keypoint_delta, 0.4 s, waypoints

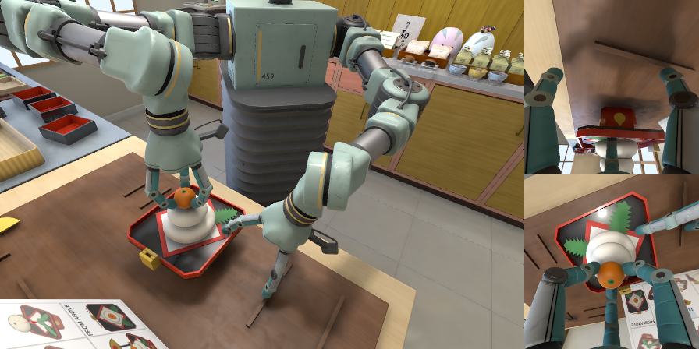R -130 349 352, 0 100 0, 13 -1 -99, 33, tips 0 -26 145, 21 13 145, -19 11 146. L 21 456 314, -36 92 13, 14 19 -97, 142, tips 0 82 147, 71 -41 147, -72 -41 146. Base. Camera 515, 3 63 78, 100 -5 0

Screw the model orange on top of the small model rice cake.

R500500501500499506502499495t500496500i503502501m497502501 L500501500501498508502503491m507504503 B500500500
